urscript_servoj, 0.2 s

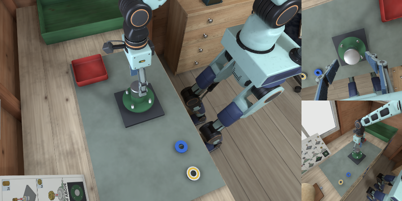R joints -1 29 0 101 0 50 1, 527 11 178, 0 0 -100, 0 -100 0, 86. Torso joints 364. Base. Camera 651 424 748, -21 -48 -85, -93 35 3
servoj([-0.0155, 0.5102, 0.0071, 1.7569, 0.0001, 0.8716, 0.0213])
rq_move(96)
set_torso([0.364])
set_base([0.000, 0.000, 0.0000])

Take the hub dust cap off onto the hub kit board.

servoj([-0.0158, 0.5337, 0.0068, 1.7681, -0.0005, 0.8371, 0.0213])
rq_move(119)
